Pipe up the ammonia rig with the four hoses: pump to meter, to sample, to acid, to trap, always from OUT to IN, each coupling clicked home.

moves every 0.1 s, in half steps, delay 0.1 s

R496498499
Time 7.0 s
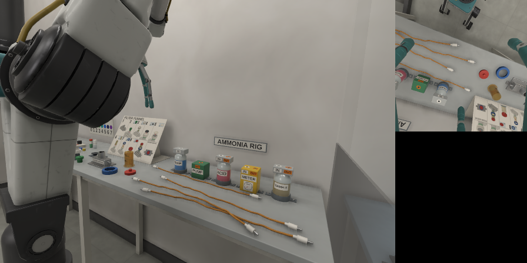C508 R442500427500600500423500564175t500404700i583548700m417548700e486406351

R490498503t500506500i495497500m505497500
R480498510t500512500i490494500m510494500
R469498517t500512500i490494500m510494500
R462500521t500511500i491495500m509495500
R466500518t500511500i490495500m510495500
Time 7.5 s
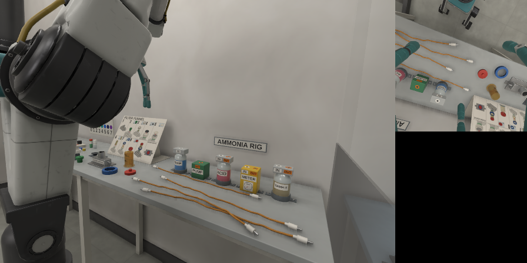C508 R439499428500600500423500564155t500416700i573542700m427542700e483407354

Rt500511500i490495500m510495500
Rt500511500i491495500m509495500
Rt500511500i491494500m509494500
Rt500511500i491494500m509494500
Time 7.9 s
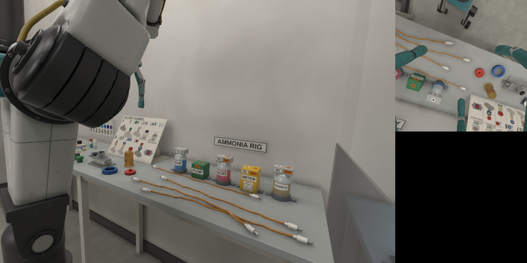C508 R436500430500600500423500564131t500429700i562536700m438536700e482407356

Rt500511500i490494500m510494500
Rt500511500i490494500m510494500
Rt500511500i490494500m510494500
R494498500t500511500i490494500m510494500
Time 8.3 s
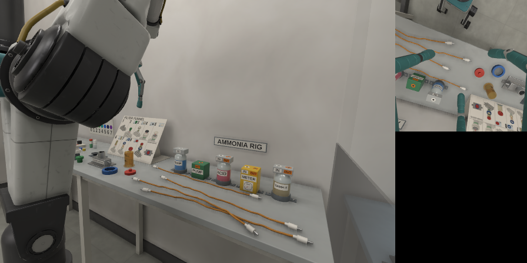C508 R436500430500600500423500564103t500443700i550529700m450529700e482407356

Rt500512500i490494500m510494500
Rt500512500i490494500m510494500
Rt500512500i489494500m511494500
Rt500512500i489494500m511494500
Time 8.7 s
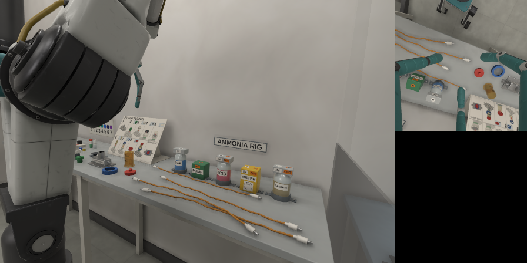C508 R435499430500600500423500564073t500458700i538522700m462522700e482407356

Rt500513500i489494500m511494500
Rt500513500i489494500m511494500 B500501500
Rt500506500i490494500m510494500 B499508500
Rt500505500i495497500m505497500 B496522500
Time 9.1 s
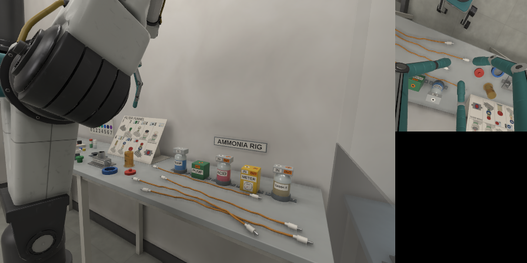C508 R435499430500600500423500564042t500475700i525514700m475514700e482407356

Rt500505499i496498499m504498499 B494539500
R482500509t500512497i489494496m511494496 B492552500
Rt500500499i499500500m501500500 B491559500
Rt500496501 B490559500
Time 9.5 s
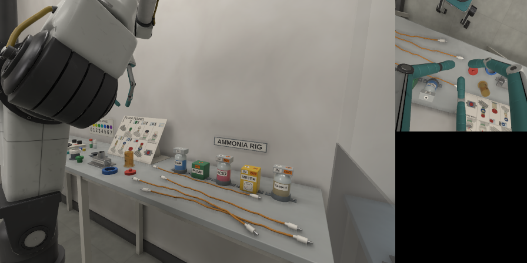C508 R422499438499600500423499564018t500485698i513508698m487508698e462408368

B491553500
Rt500498501 B493542500
B496528500
B498512500
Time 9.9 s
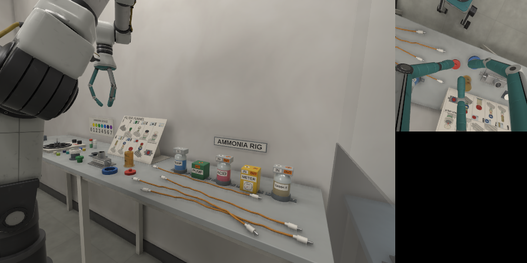C508 R400500451501600499423501564029t500479700i518511700m482511700e448407376

hold
hold
hold
hold
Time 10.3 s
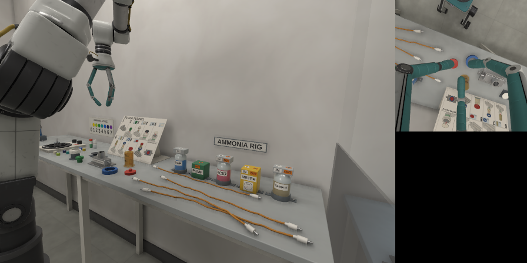C508 R402499450500600500423500564029t500479700i518511700m482511700e449407374

hold
hold
hold
hold
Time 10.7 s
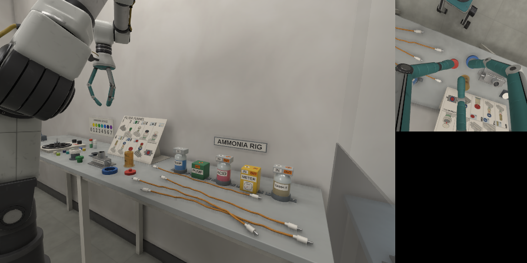C508 R401499450500600500423500564029t500479700i518511700m482511700e447407376

hold
hold
R498500499 B500500500
hold
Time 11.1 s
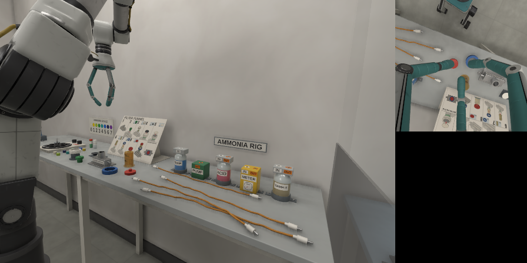C508 R401499451500600500423500564029t500479700i518511700m482511700e447407376

Re500490506
Re500482508
Re501474510
R496502499e501470512
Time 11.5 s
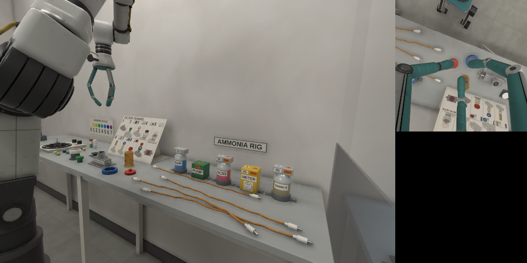C508 R401499451500600500423500564029t500479700i518511700m482511700e447406376

Re500466515
Re500462515
Re500462516
Re500462516
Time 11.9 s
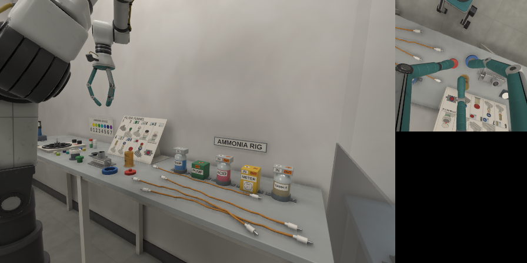C508 R401500451500600500423500564029t500479700i518511700m482511700e447400379

Re500462516
Re501464518
R498498499e500466516
Re502470514
